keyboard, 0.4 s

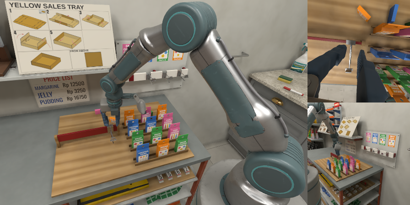R -145 577 640, -3 99 15, 98 0 17, 34. Base. Camera 1507, 4 57 82, 100 -7 0

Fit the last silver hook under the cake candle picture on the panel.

> a11 f14 s18 i1 q9
